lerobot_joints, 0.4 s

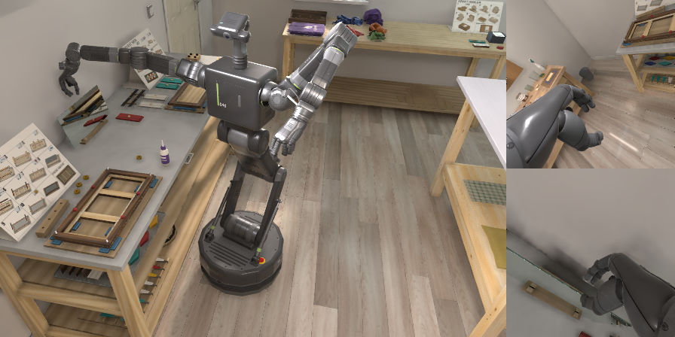R joints -45 94 54 39 76 -75 21, 265 -838 231, -8 20 -98, 35 -91 -22, 26, tips 15 26 124, 24 67 126, 6 67 125, -10 40 66, -22 39 60. L joints 17 147 -26 118 -18 36 145, 331 393 361, 0 0 -100, -95 30 0, 46, tips 15 -16 124, 24 -77 125, 6 -77 125, -10 -40 66, -22 -39 60. Torso joints 384. Base. Camera 1283 843 1119, -68 -40 -62, -52 85 1
{"right_j1.pos": -45.0, "right_j2.pos": 94.1, "right_j3.pos": 54.1, "right_j4.pos": 38.8, "right_j5.pos": 75.9, "right_j6.pos": -75.1, "right_j7.pos": 21.2, "right_grip.pos": 27, "right_thumb_x.pos": 14.7, "right_thumb_y.pos": 26.3, "right_thumb_z.pos": 124.2, "right_index_x.pos": 23.8, "right_index_y.pos": 67.0, "right_index_z.pos": 125.7, "right_middle_x.pos": 6.2, "right_middle_y.pos": 67.4, "right_middle_z.pos": 125.2, "right_ring_x.pos": -9.6, "right_ring_y.pos": 40.0, "right_ring_z.pos": 65.6, "right_little_x.pos": -21.7, "right_little_y.pos": 38.7, "right_little_z.pos": 59.6, "left_j1.pos": 16.8, "left_j2.pos": 146.6, "left_j3.pos": -25.7, "left_j4.pos": 118.3, "left_j5.pos": -18.1, "left_j6.pos": 36.3, "left_j7.pos": 145.3, "left_grip.pos": 48, "left_thumb_x.pos": 14.8, "left_thumb_y.pos": -16.1, "left_thumb_z.pos": 124.2, "left_index_x.pos": 23.7, "left_index_y.pos": -76.9, "left_index_z.pos": 125.2, "left_middle_x.pos": 5.7, "left_middle_y.pos": -77.0, "left_middle_z.pos": 124.8, "left_ring_x.pos": -10.2, "left_ring_y.pos": -39.9, "left_ring_z.pos": 65.7, "left_little_x.pos": -21.6, "left_little_y.pos": -38.9, "left_little_z.pos": 59.8, "t1.pos": 384.1, "forward.pos": 0.0, "left.pos": 0.0, "turn_left.pos": 0.0}

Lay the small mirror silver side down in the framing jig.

{"right_j1.pos": -43.9, "right_j2.pos": 89.4, "right_j3.pos": 53.7, "right_j4.pos": 46.1, "right_j5.pos": 72.5, "right_j6.pos": -74.0, "right_j7.pos": 25.7, "right_grip.pos": 15, "right_thumb_x.pos": 16.1, "right_thumb_y.pos": 34.9, "right_thumb_z.pos": 122.6, "right_index_x.pos": 23.6, "right_index_y.pos": 61.6, "right_index_z.pos": 124.2, "right_middle_x.pos": 6.2, "right_middle_y.pos": 62.6, "right_middle_z.pos": 123.6, "right_ring_x.pos": -10.6, "right_ring_y.pos": 40.0, "right_ring_z.pos": 65.4, "right_little_x.pos": -20.6, "right_little_y.pos": 38.7, "right_little_z.pos": 59.6, "left_j1.pos": 16.8, "left_j2.pos": 146.7, "left_j3.pos": -25.8, "left_j4.pos": 118.3, "left_j5.pos": -18.1, "left_j6.pos": 36.3, "left_j7.pos": 145.3, "left_grip.pos": 48, "left_thumb_x.pos": 14.9, "left_thumb_y.pos": -16.4, "left_thumb_z.pos": 124.2, "left_index_x.pos": 23.7, "left_index_y.pos": -76.2, "left_index_z.pos": 125.1, "left_middle_x.pos": 5.8, "left_middle_y.pos": -76.9, "left_middle_z.pos": 124.9, "left_ring_x.pos": -10.4, "left_ring_y.pos": -40.1, "left_ring_z.pos": 65.8, "left_little_x.pos": -21.3, "left_little_y.pos": -39.1, "left_little_z.pos": 59.1, "t1.pos": 384.1, "forward.pos": 0.1, "left.pos": 0.0, "turn_left.pos": 0.0}
